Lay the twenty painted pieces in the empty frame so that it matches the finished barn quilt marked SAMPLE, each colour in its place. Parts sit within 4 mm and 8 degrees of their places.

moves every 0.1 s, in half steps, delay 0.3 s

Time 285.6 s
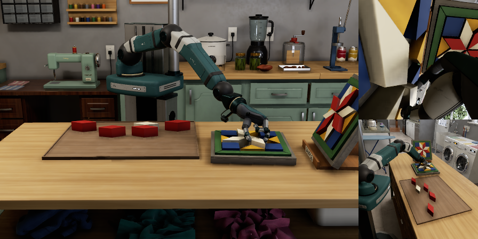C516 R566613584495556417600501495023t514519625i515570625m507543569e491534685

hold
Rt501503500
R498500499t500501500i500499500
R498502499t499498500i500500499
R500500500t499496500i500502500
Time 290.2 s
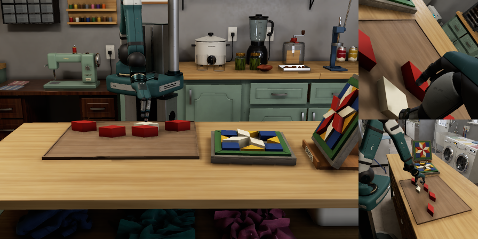C516 R464610648495600498528500404032t515514625i515579626m507543574e446479716

hold
R500502500
hold
R500500500
hold
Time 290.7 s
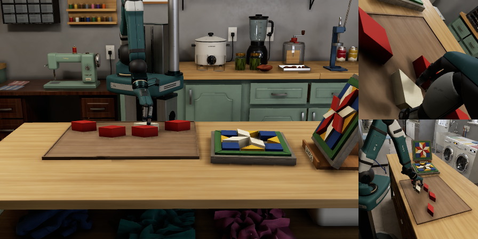C516 R465617651494600498530500405032t515514625i515579626m507543574e448482711

hold
Rt500505500i500495500
hold
Rt500505500i500495500
Rt500505500i500495500
Rt500505500i500495500
Rt500505500i500494500
Rt500503499i500497499m500500499
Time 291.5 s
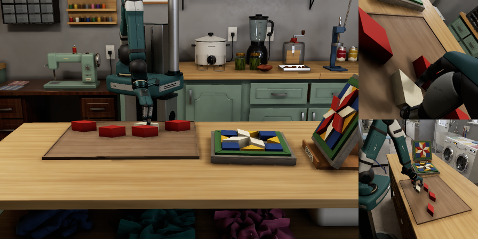C516 R465617651495600498530500405026t515518625i515575626m507543574e448482711

Rt500503499i500496499m500500497
hold
Rm500500497
Rm500500497
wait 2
R498500499502508494500
R498500499502516488500
R498500499503520486500
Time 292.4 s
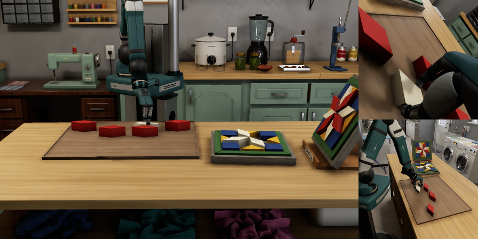C516 R465617651495600498530500405022t515520624i515572625m507543570e448482711

R496500501502518488500
R497496501
R500492500500500500500
R502478501499494504500
R505462498498492506500
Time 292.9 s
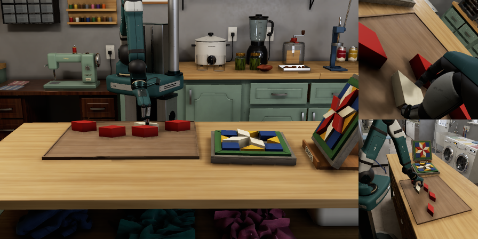C516 R465617651504600500516500401022t515520624i515572625m507543569e448482711

R522448491501488504500
R546442478501486503500
R578452462500482500500
R604468448500478500500
R621484442500476500500
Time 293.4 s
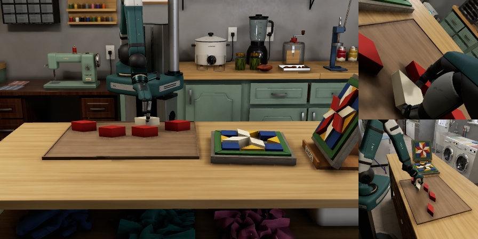C516 R468607650501600500524500403022t515520624i515572625m507543569e447478720

R627494442500478500500
R629498443501480498500
R632500442499480497500
R632502442498482499500
R631502443499484497500
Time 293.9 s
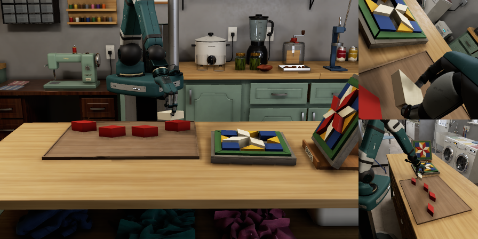C516 R493601637500600501541501409022t515520624i515572625m507543569e455482714

R629500443499486497500
R630500441499486497500
R630502441499488497500
R627502442499488497500
R625502443498490499500
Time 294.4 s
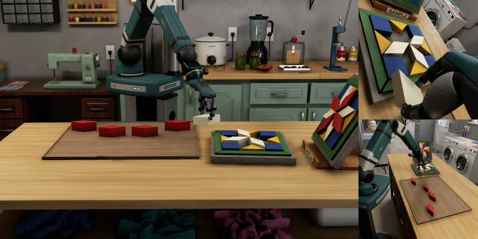C516 R528601621500600501555501416022t515520624i515572625m507543569e471494701

R620502444499490497500
R603508450497492497500
R582512462497494497500
R551514478
R522516491
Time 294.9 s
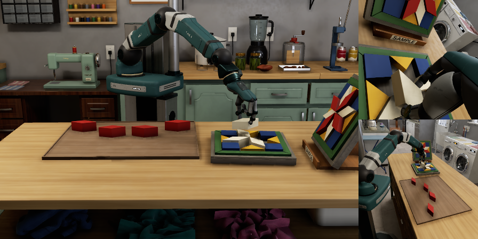C516 R564601604499600501564501423022t515520624i515572625m507543569e490526688

R508510496
hold
hold
hold
R500498500498498499500
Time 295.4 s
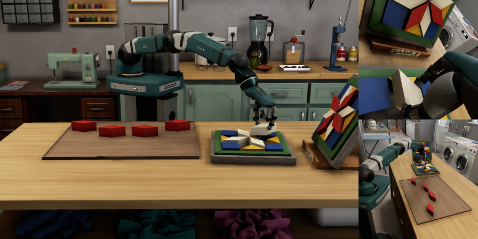C516 R574604600500600500565500424022t515520624i515572625m507543569e494539685

R500500500497496501500
R498502499497496501500
R498506499
R498510499
R500518500
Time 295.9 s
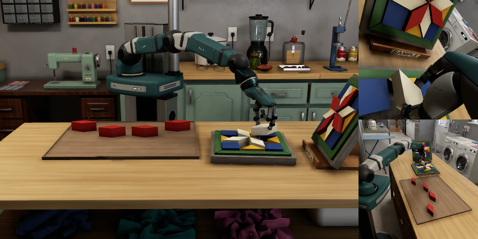C516 R574605600500600499566499425022t515520624i515572625m507543569e494539685

R500524500
R500528500
R500524500
R500516500
R500510500
